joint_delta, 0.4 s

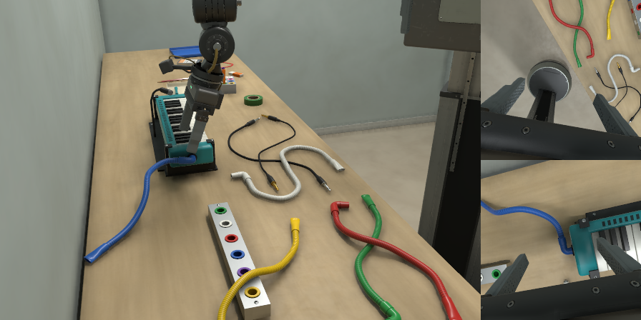R joints 92 59 -104 95 -75 -20 170, 543 -513 115, 23 -25 -94, -70 -71 2, 110. L joints 131 -6 -107 91 -67 41 -171, 456 -42 363, 0 0 -100, 0 -100 0, 110. Torso joints 756. Camera 1294 89 512, -76 -48 -43, -52 85 -2

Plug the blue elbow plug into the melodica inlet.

R584521476544475541445500 L502500501499499502499500 T498
